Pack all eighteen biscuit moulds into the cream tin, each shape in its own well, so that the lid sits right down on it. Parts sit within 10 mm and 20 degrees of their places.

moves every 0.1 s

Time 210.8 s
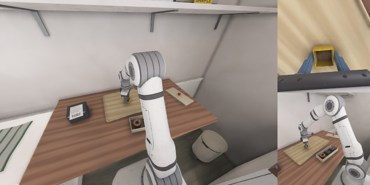C538 R476634392500600501482501402054e506529317

hold
R499499500500500500497
hold
hold
hold
R501494500
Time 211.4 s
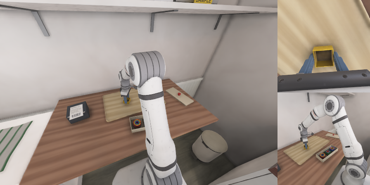C538 R476634392500600500482500402050e506529317

R501488500
R501477499
R502470496500499500500
R510469487500498500500
R519474476500496500500
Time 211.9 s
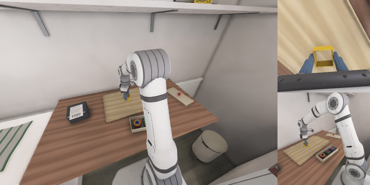C538 R477623390500600501483501401050e509526312

R528484464500493500500
R533491457500491500500
R536497454500490500500
R537499454499490500500
R537500454499490500500
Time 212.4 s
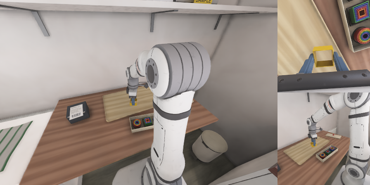C538 R493618370499600501498501400050e519519291

R537500454500491499500
R536500454500490499500
R535502455500490500500
R531503461499490500500
R525503468499491499500
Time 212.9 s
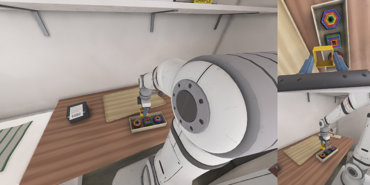C538 R511619348499600501515501401050e526517267

R517502479499492499500
R510502488500494500500
R505501495500497500500
hold
R500500500
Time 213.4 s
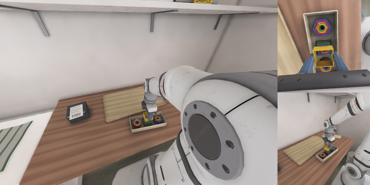C538 R516620342499600501523501403050e527518261

hold
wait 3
R501506500500499500500
R501512500
R501518499
R500519500
